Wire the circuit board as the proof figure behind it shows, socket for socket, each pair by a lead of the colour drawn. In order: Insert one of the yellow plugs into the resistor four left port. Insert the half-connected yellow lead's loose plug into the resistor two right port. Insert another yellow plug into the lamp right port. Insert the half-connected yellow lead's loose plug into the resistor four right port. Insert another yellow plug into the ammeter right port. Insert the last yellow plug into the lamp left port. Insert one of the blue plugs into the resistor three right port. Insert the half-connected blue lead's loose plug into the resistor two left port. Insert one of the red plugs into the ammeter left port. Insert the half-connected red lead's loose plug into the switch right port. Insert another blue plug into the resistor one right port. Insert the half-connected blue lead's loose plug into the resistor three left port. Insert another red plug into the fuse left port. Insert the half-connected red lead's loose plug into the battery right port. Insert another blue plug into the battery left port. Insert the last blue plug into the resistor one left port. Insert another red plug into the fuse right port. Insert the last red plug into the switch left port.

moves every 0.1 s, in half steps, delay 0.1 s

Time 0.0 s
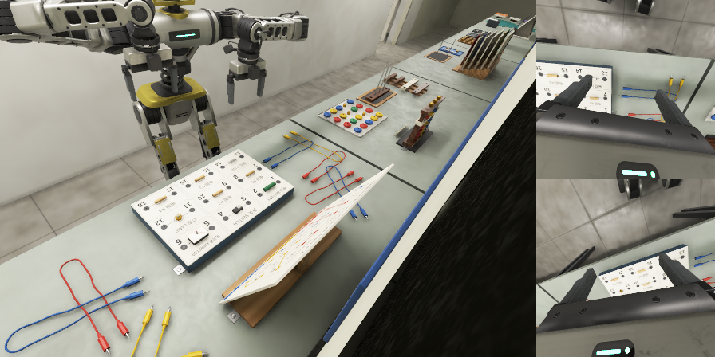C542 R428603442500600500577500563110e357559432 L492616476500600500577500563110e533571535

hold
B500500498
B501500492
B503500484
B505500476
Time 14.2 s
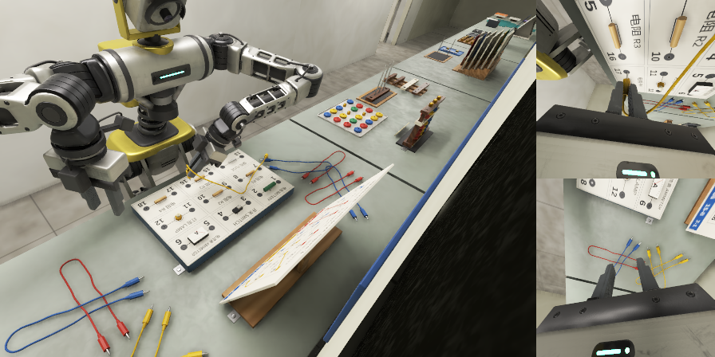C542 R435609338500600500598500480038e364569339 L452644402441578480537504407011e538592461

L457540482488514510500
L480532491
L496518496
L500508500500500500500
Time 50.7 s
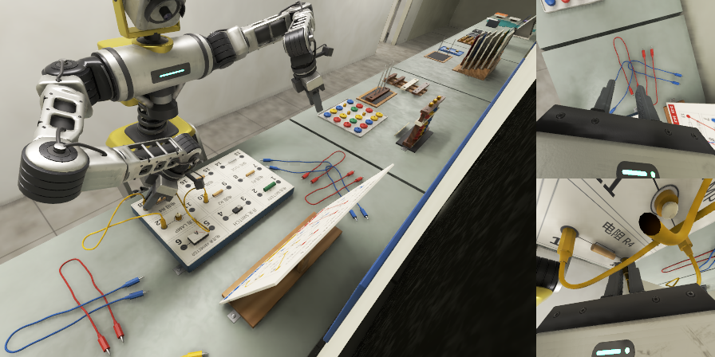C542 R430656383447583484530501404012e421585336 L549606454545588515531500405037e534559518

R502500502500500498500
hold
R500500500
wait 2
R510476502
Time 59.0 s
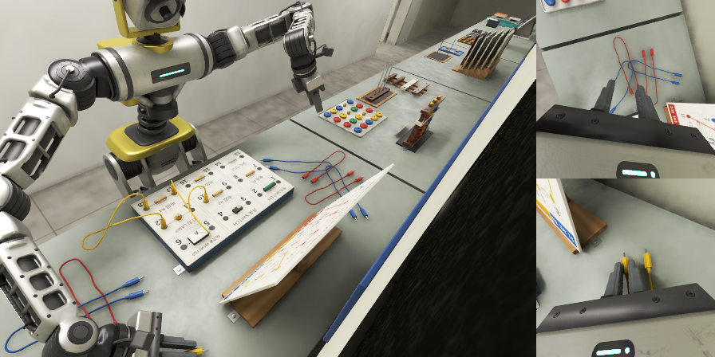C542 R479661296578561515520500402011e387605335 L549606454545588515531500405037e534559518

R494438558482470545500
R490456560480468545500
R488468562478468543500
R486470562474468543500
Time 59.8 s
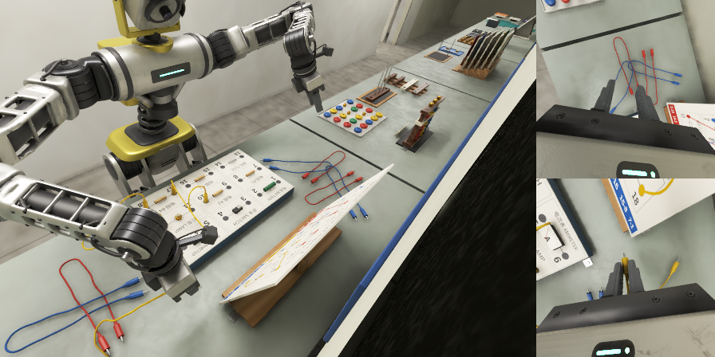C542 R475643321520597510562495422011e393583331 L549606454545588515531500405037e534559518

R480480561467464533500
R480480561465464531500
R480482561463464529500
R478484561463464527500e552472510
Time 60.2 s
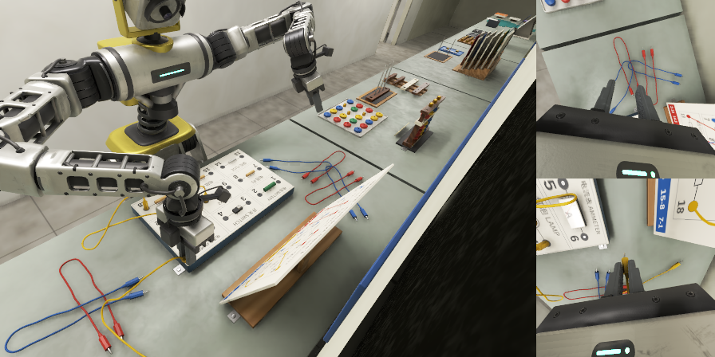C542 R470638334497599487582495442011e401577332 L549606454545588515531500405037e534559518

R476488563461464525500e554470512
R474498565461466523500e560478514
R476524559465470517500
R480552547473476513500
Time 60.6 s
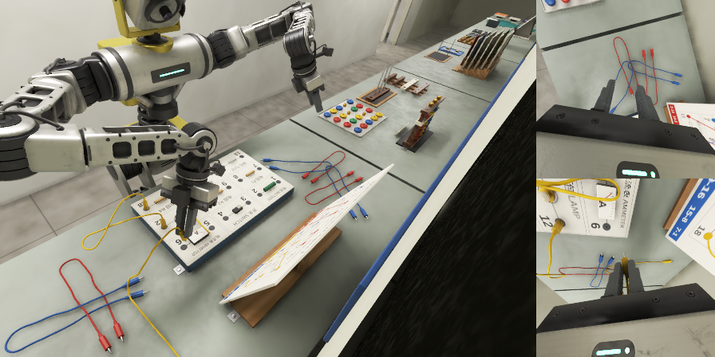C542 R465636348487589456594498467011e413571334 L549606454545588515531500405037e534559518

R487564528486486507500
R496560510
R500542500
R500522500
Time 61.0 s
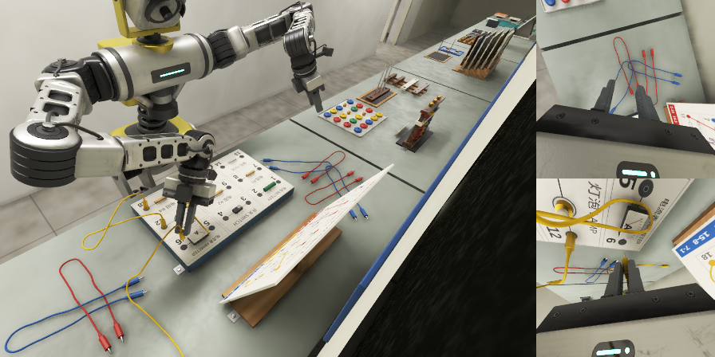C542 R462647354488582444598500479011e422577337 L549606454545588515531500405037e534559518

R500508500
hold
hold
R500500500
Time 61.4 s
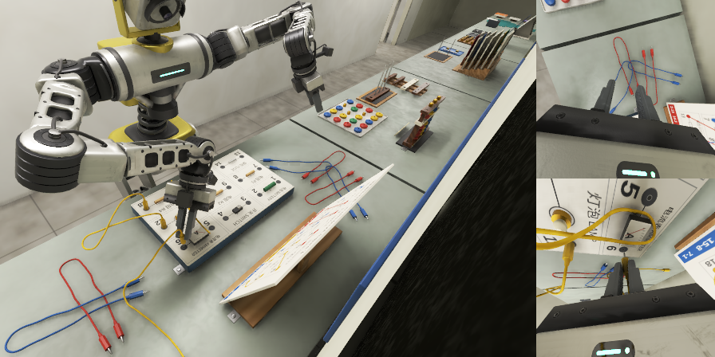C542 R462650354488582444598500478011e422579337 L549606454545588515531500405037e534559518

hold
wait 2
R500502500
R500506500
R500510500
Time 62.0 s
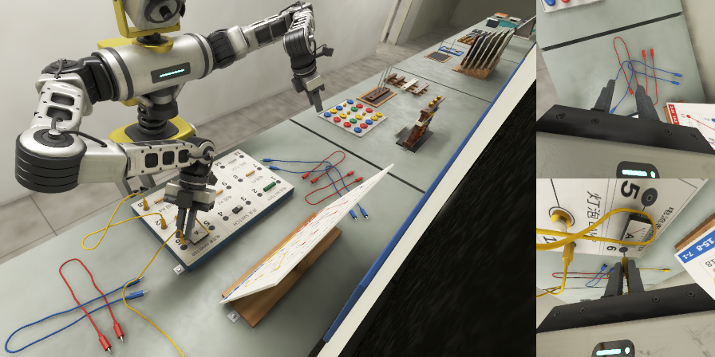C542 R462651354488582444598500478011e422579337 L549606454545588515531500405037e534559518

R500512500
R500512500
R500510500
R500510500
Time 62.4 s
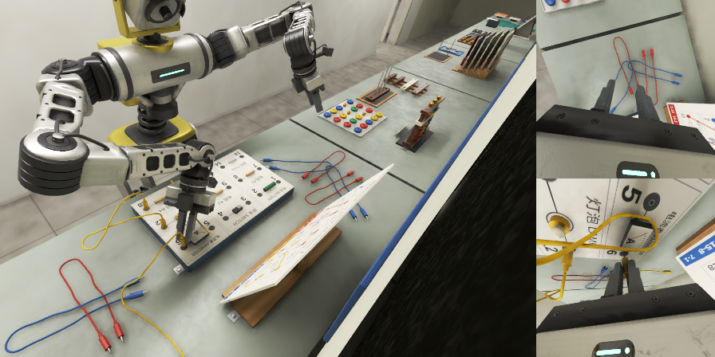C542 R462653354488582444598500478011e423581337 L549606454545588515531500405037e534559518

R500514500e508500504
R500516500e504504502
R500514500e500508500
R500516500e500510500
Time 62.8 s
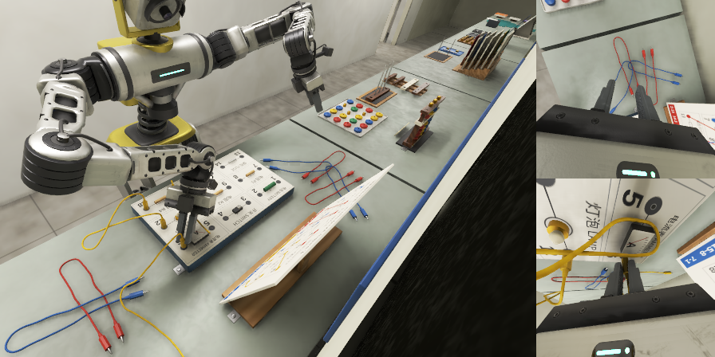C542 R462655354487581443598500478011e424581337 L549606454545588515531500405037e534559518

R500520500e502508500
R500524500
R500524500
R500524500
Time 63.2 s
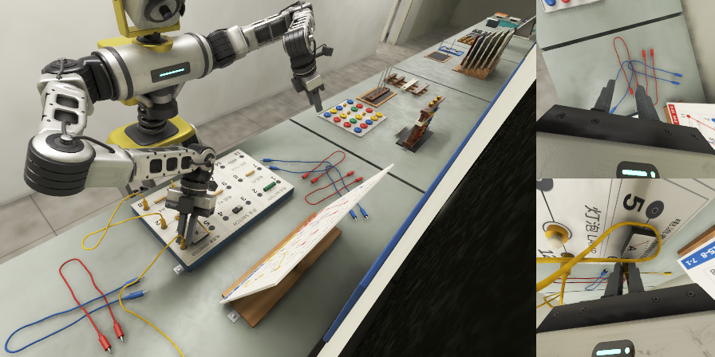C542 R462656354487581443598500478011e424582337 L549606454546588514531500405037e534559518

R500526500
R502502498502500500500
R500502500
hold
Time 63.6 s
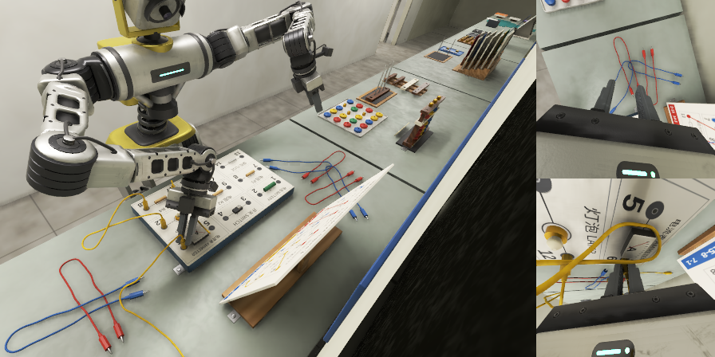C542 R462656354487581442598500478011e425582338 L549606454545588515531500405037e534559518

hold
hold
hold
R500502500504498500514
hold
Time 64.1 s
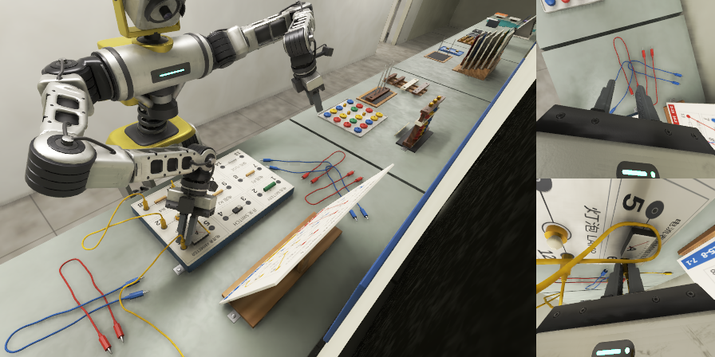C542 R462656354487581442598500478011e425582337 L549606454545588515531500405037e534559518

hold
hold
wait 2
R504478512
R505454522502498500500
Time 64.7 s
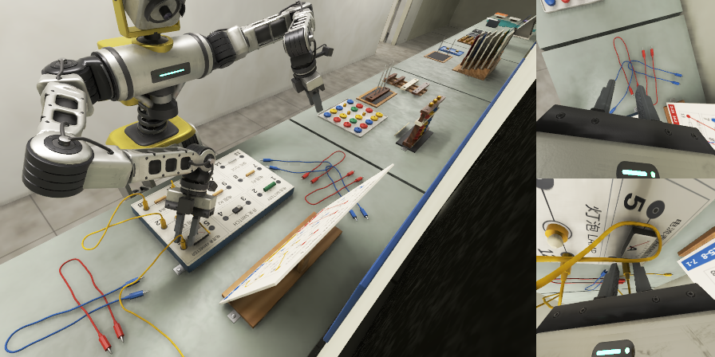C542 R462656354487582444598500479025e424581337 L549606454545588515531500405037e534559518

R509432522508486502500
R511426516514470505500
R516444505520454507500
R518468493524444509500e444470486
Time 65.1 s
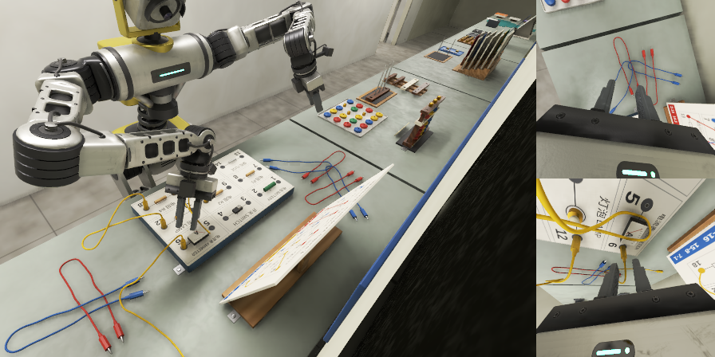C542 R464643358492585447599503490025e422575337 L550606454545588515531500405037e534559518

R519484485522438509500e442480488
R521490483518434509500e442490488
R521494481516432509500e444494490
R523496477512432508500
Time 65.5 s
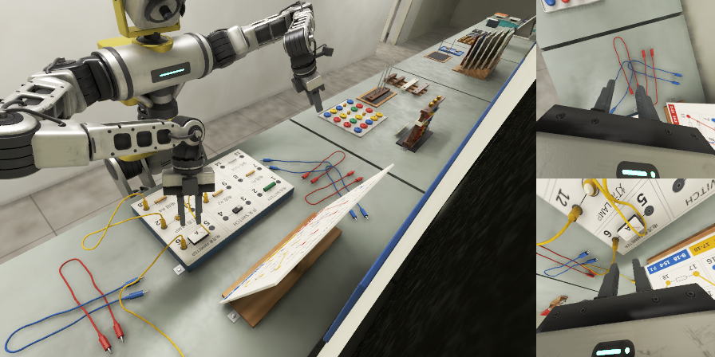C542 R468639356507592461594507534025e410571334 L549606454545588515531500405037e534559518

R523498473506432506500
R523498471502432506500
R519498467498432506500
R519500465494432506503
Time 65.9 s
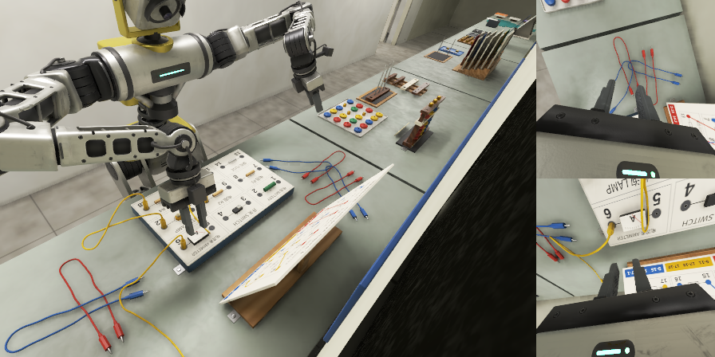C542 R473638350519594473565509575025e400571332 L549606454545588515531500405037e534559518

R517502463490432508500e480498499
R515502461484432507500e488496502
R516500457480434507500e486498499
R514502454478436507500e488502500
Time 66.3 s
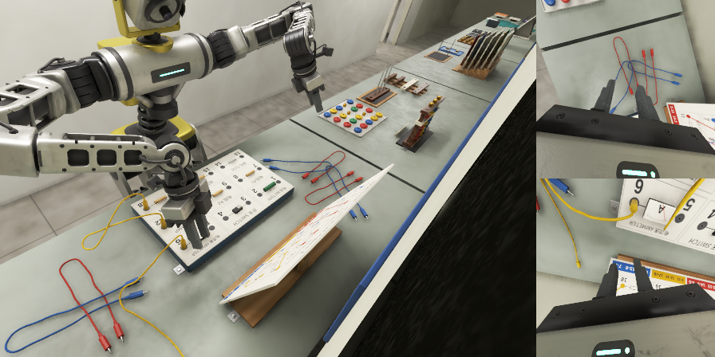C542 R477638342526594478521517596028e396571332 L549606454545588515531500405037e534559518

R512504452474436507500e486502499
R508504452470438509504e486502499
R506504452468440509500e488502500
R506504450466440509500e490496502
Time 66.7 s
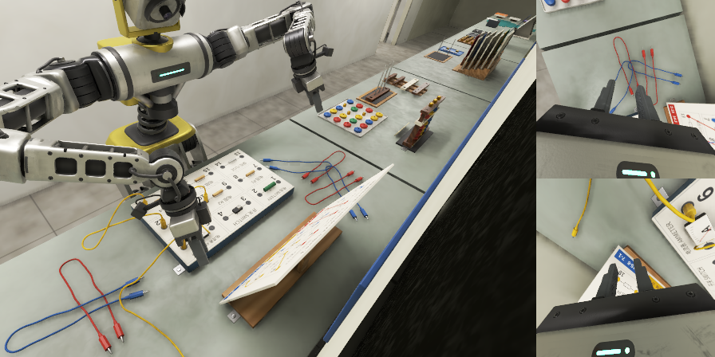C542 R479639332532591474475535590032e393572332 L549606454545588515531500405037e534559518

R504506448464442511500e490498502
R504506448462444511500
R502506450460446510500
R498508452458448512504
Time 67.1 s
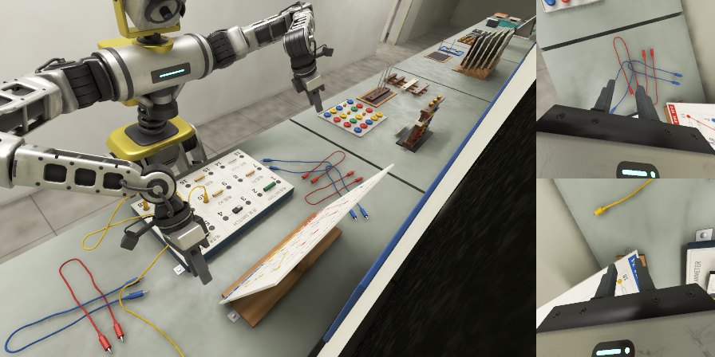C542 R481640321539586466438552559032e391572332 L550606454545588515531500405037e534559518

R496508450455450514500
R498510450455450514500
R496512454455450514500e484518499
R494512454455452516500e482516499
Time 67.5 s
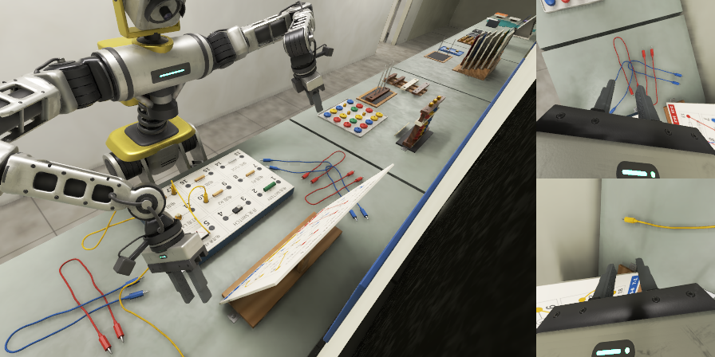C542 R480641311546577456419556514036e388573332 L549606454545588515531500405037e534559518

R494512454453452516500e482516501
R494516458453452518503e480522501
R494518458453454518500e482522501
R495520460455456520500e492518500
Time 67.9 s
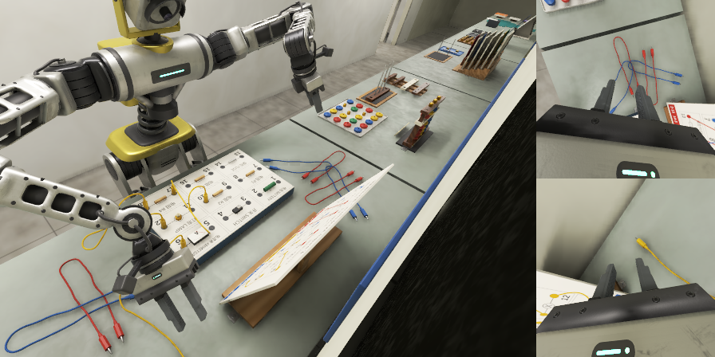C542 R479645301554567449416542466037e384577332 L549606454545588515531500405037e534559518

R495528464457456520500e492524500
R497530466459460520500e498524498
R499536472467468519500
R507534480475476513500
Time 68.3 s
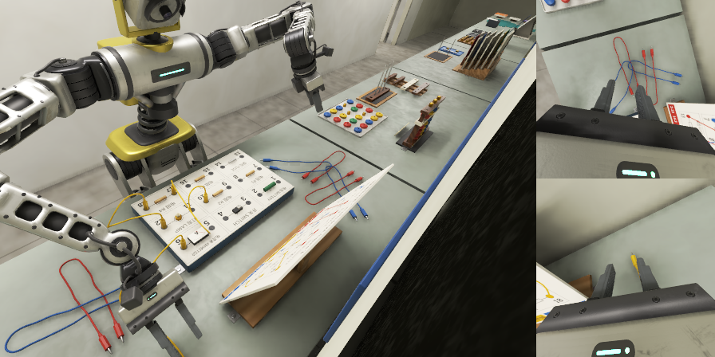C542 R478651292562559447430509429039e383583332 L549606454545588515531500405037e534559518

R506526488488486508500
R504516494
hold
R500502500500500500500
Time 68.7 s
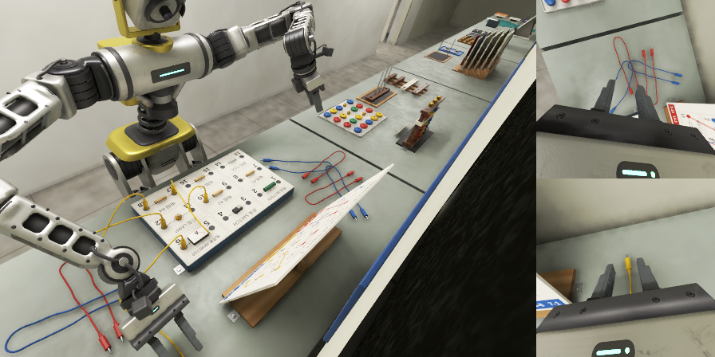C542 R479656290564558448437500422039e385585332 L549606454545588515531500405037e534559518

hold
hold
R506514494500502500488
R514532489498504500482
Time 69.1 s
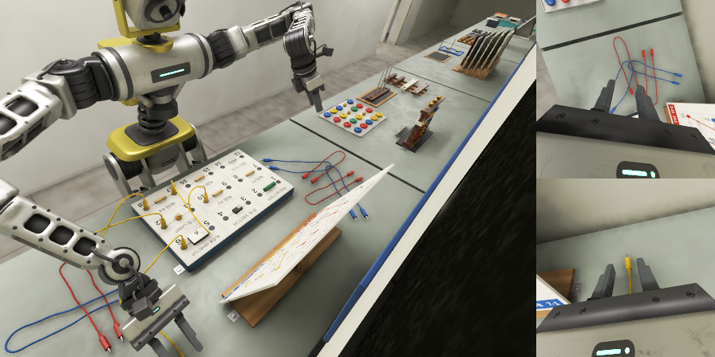C542 R479656290563557448437500422033e385585332 L549606454545588515531500405037e534559518

R521544485498504500500
R521544485
R514532489
R508518492
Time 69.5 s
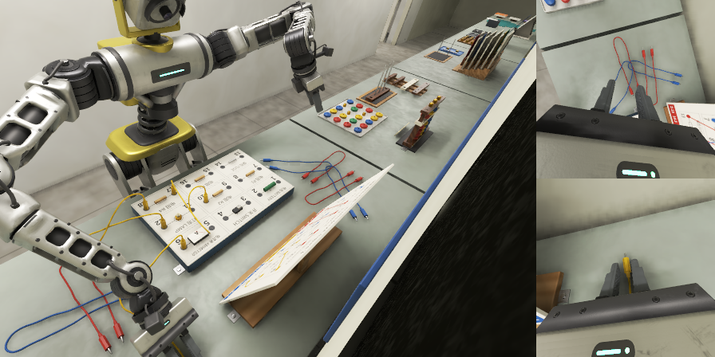C542 R483665287562557447435499424021e392591332 L549606454545588515531500405037e534559518

R502508496
hold
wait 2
R500502500500500500479
hold
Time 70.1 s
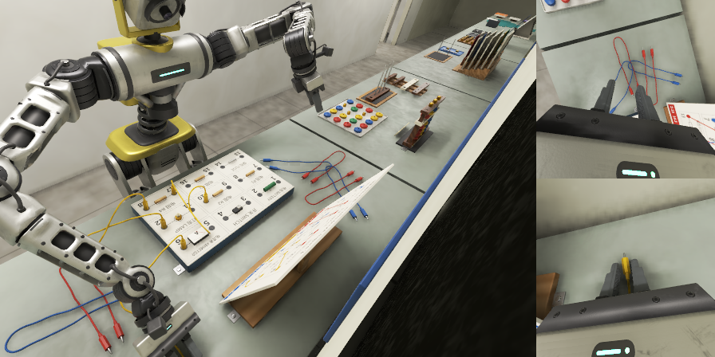C542 R484666286563557446435499424021e393593332 L549606454545588515531500405037e534559518

hold
hold
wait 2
R498476506502500502500
R497448516504500504500
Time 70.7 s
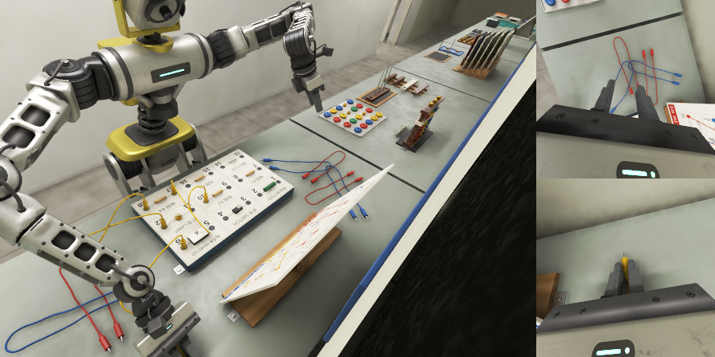C542 R484666286563557447435500424011e393593332 L549606454545588515531500405037e534559518

R496422542506500508500e480432495
R489416568509500516500e468438501 Le500500498
R487424592515498525500e464450505
R484438607521496531500e480454505 Le500500500
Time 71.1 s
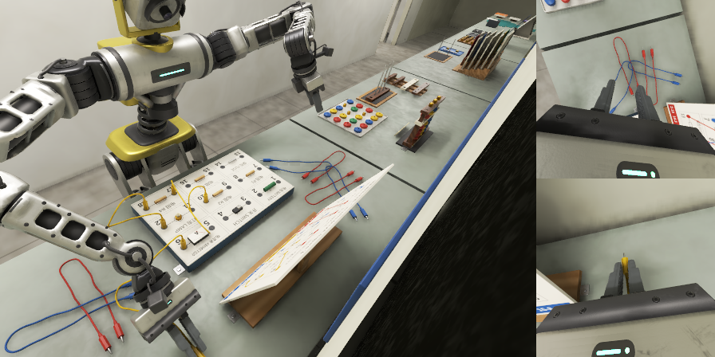C542 R482652294559563449435499424011e389581332 L550606454545588515531500405037e534559518

R480448617523494535500e498452504
R479454621525492537500e516444505
R477466625528492541500
R475470627530492545500
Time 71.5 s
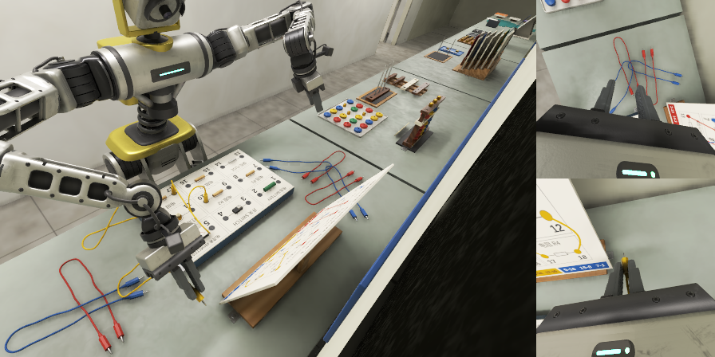C542 R478640318543582462439496421011e387571333 L549606454545588515531500405037e534559518

R473472629530492547500
R471476629532492549500
R471480625534492551500
R474484619534492551500e579478515
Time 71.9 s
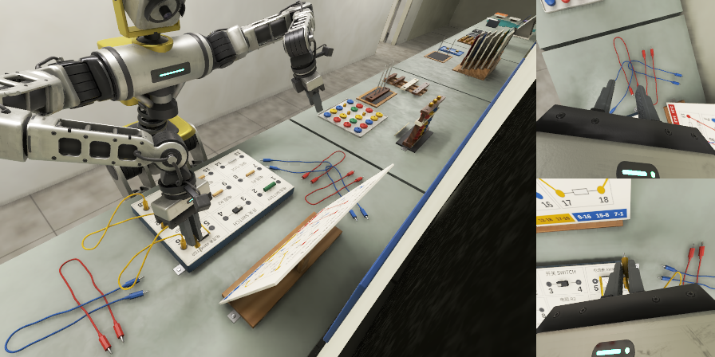C542 R472635345514598484445494417011e398562334 L549606454545588515531500405037e534559518

R474490611534494549500e581488517
R474492605532494549500e579502517
R474502599534496549500e577518517
R477514589532498547500
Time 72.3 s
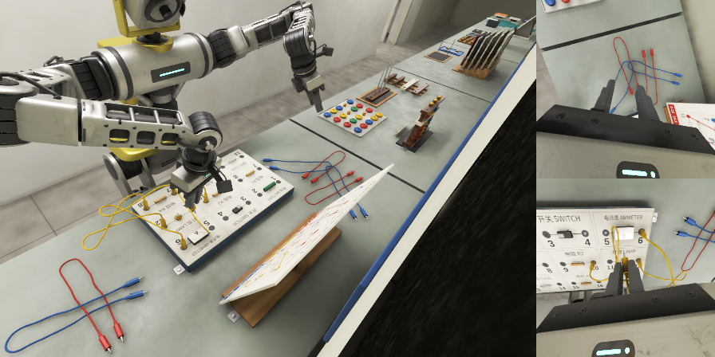C542 R466632369478597507451496413011e414560337 L549606454545588515531500405037e534559518

R481544567527498539500
R486570544519498529500
R493576522509500514500e536554507
R498566506e520536505
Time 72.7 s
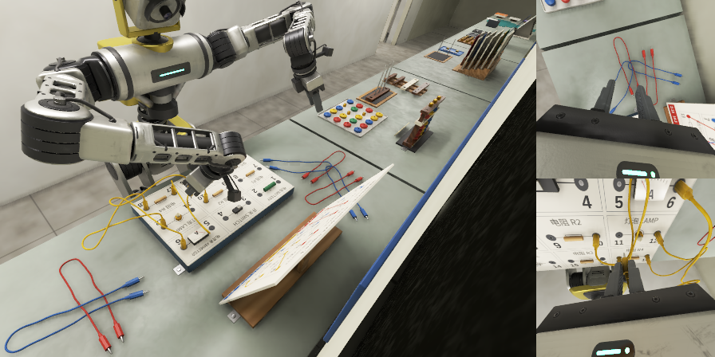C542 R462640384451583525454499411011e428570340 L549606454545588515531500405037e534559518

R500542500e508516502
R500522500
hold
R500502500500500500500
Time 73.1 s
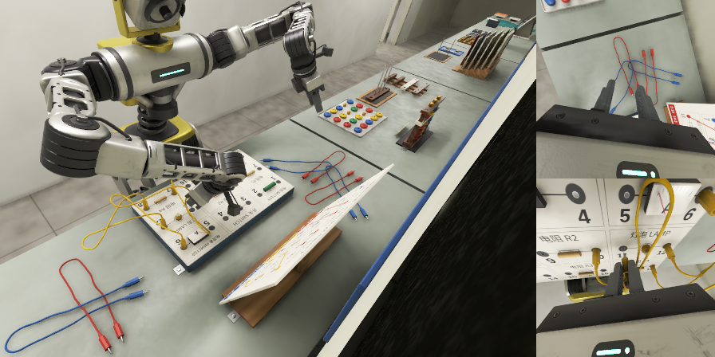C542 R462650385449582526454499411011e431575341 L549606454545588515531500405037e534559518

hold
hold
hold
hold
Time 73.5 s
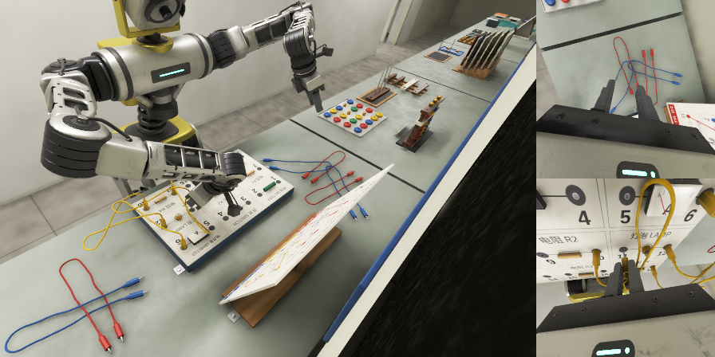C542 R462651385449582526454499411011e431575341 L549606454545588515531500405037e534559518

hold
R500502500
R500504500
R498506500
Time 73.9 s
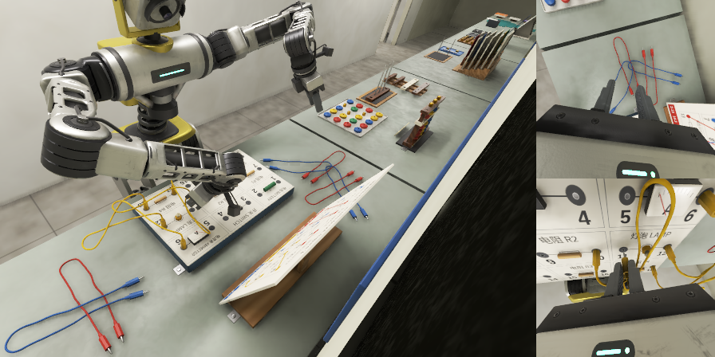C542 R462651385449582526454499411011e431575341 L549606454545588515531500405037e534559518

R498510500
R500510500
R502510500
R500510500
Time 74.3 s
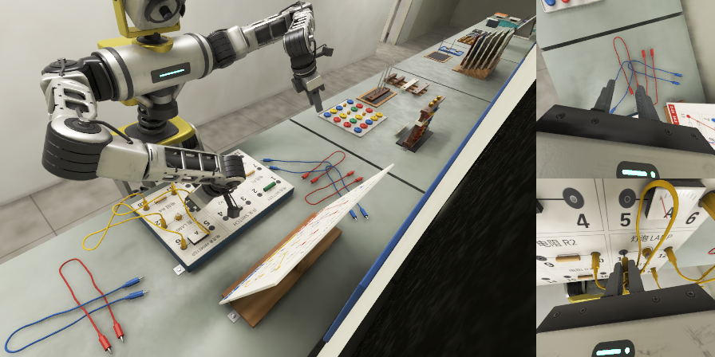C542 R462652385449582526454499411011e431576341 L549606454545588515531500405037e534559518

R500512500
R500514500
R500516500
R500516500
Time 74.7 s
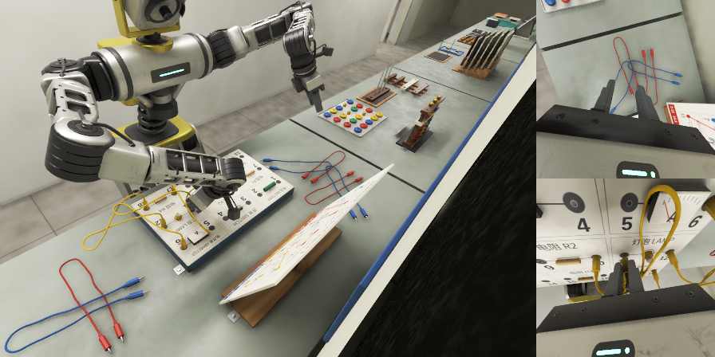C542 R462654385449582526454499411011e432577341 L549606454545588515531500405037e534559518

R500518500
R498520500
R498524500
R498526500
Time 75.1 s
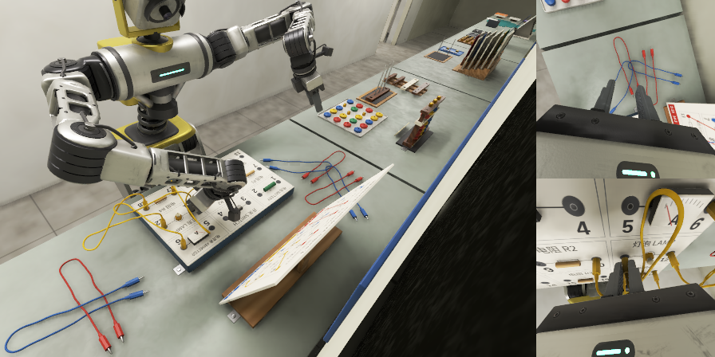C542 R462655385448582526454499411011e432578341 L549606454545588515531500405037e534559518

R500524500
R500500498500500500500
R500500500
hold
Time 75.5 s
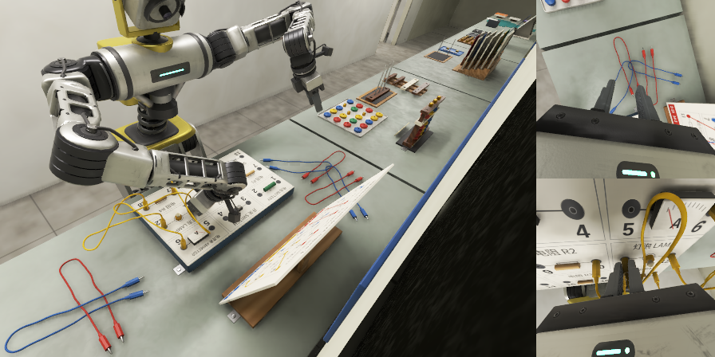C542 R462656385448581526454499411011e432579342 L549606454545588515531500405037e534559518

R500500500498500498500
L500500500
hold
R500500500500500500514
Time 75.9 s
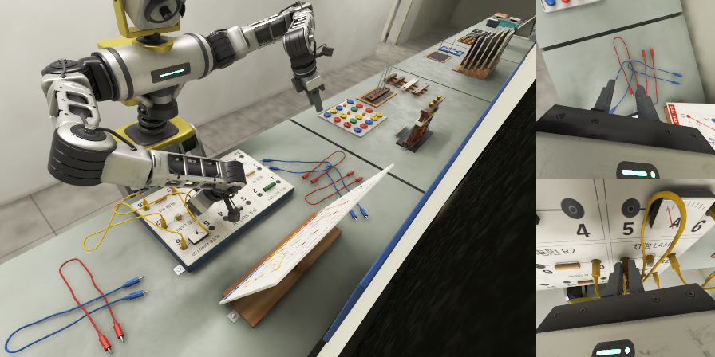C542 R462656385449582526454499411011e432579341 L549606454545588515531500405037e534559518

hold
R500500500500500498500
hold
hold
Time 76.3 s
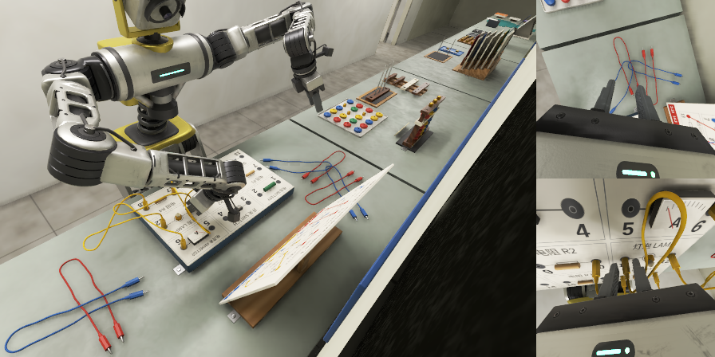C542 R462656385449582526454499411025e432579341 L549606454545588515531500405037e534559518

hold
R508478494
R522454489500502498500
R541436484503508486500e484460495
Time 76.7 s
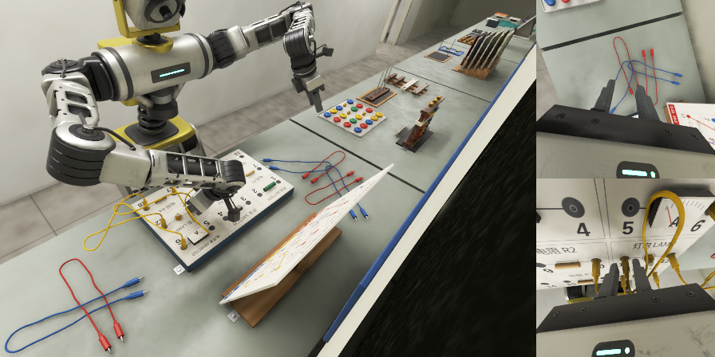C542 R462654384449582526454500411025e432578341 L549606454545588515531500405037e534559518

R555434480503514470500
R567456476504522454500
R575482473504528444500
R578496461504532440500
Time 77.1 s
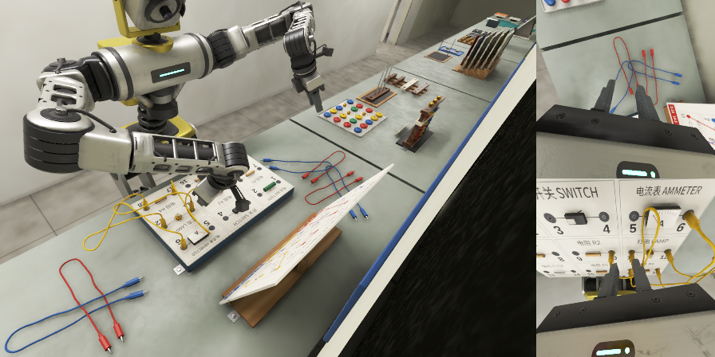C542 R473642380470590532446511416025e425571339 L549606454545588515531500405037e534559518

R578498451502532440500e435508478
R572496437498534440500
R567490422496534440500
R557486408494534442500
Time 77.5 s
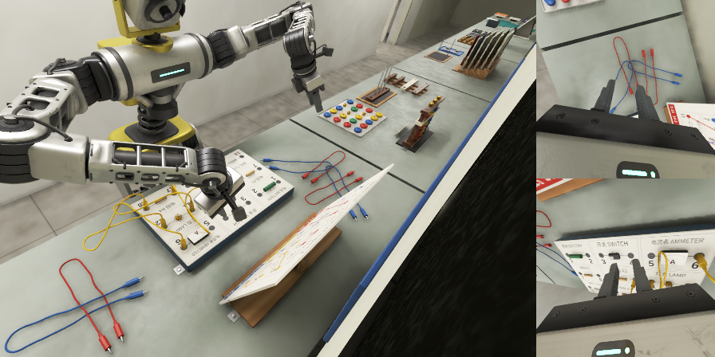C542 R490641370519592534439538431025e411573334 L549606454545588515531500405037e534559518

R546484394490534442503e428516491
R528480381484534441500
R511476374480532443500
R493472374476526447500
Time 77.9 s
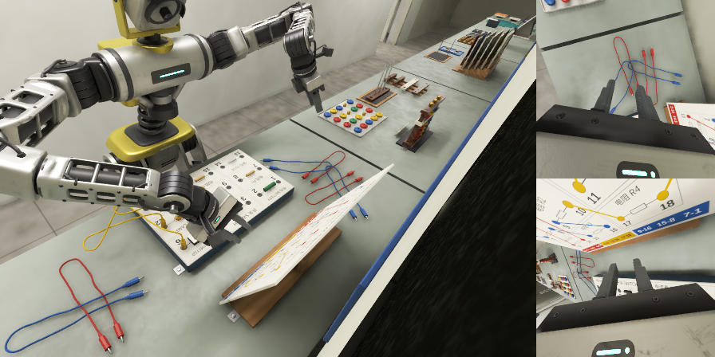C542 R500638348563576517445559442028e396578331 L550606454545588515531500405037e534559518

R477470375472522451503
R458466380468518453500
R442466390462512457500
R426464403455506462500
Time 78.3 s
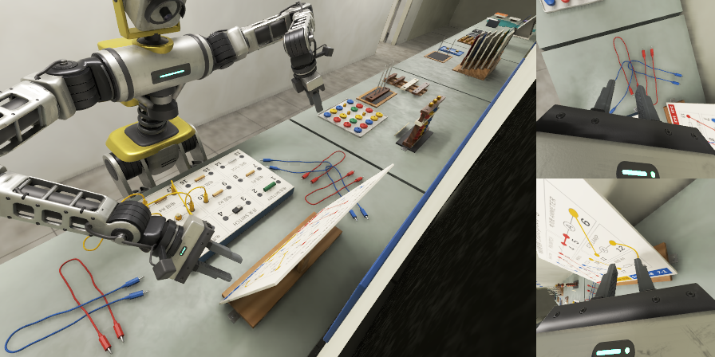C542 R495631321587548492458566437031e379583333 L550606454545588515531500405037e534559518

R413466417451498466503
R402470442445486472500
R397480470443476480500
R400498504444466492500
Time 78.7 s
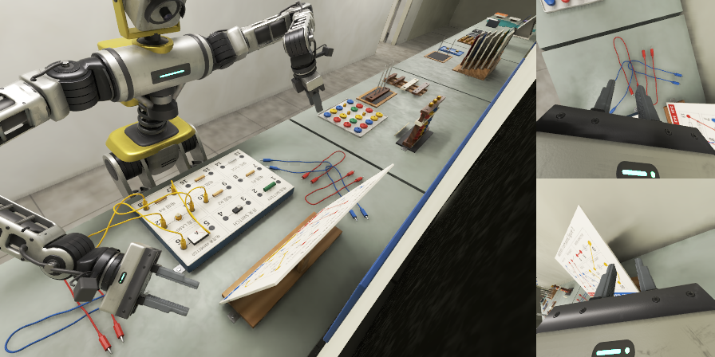C542 R477624304596520482475548416034e362587339 L549606454545588515531500405037e534559518

R407516529448456502503
R414534547454450512500
R418552557461448521500
R418566563467448527500
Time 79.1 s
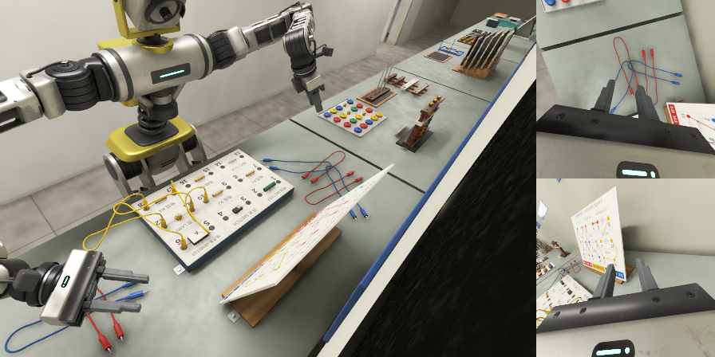C542 R456627308598516505503512401037e352585345 L549606454545588515531500405037e534559518

R418576565473446533500
R420582561479448537500
R428582553483452537500
R446574540489464532500
